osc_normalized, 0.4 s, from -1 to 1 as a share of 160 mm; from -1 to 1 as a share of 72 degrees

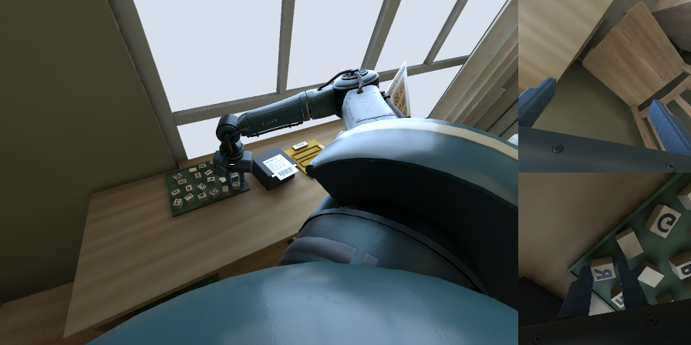R 421 -342 809, 0 0 -100, 80 60 0, 30. L 549 172 1050, 0 0 -100, 0 100 0, 110. Base. Head -50 45. Camera 82 -62 1292, 46 -54 -71, -76 -65 0

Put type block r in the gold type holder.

[-0.001, -0.001, 0.004, 0.000, 0.000, 0.000, 1.00, 0.000, 0.000, 0.000, 0.000, 0.000, 0.000, -1.00, 0.000, 0.000, 0.000, 0.000, 0.000]
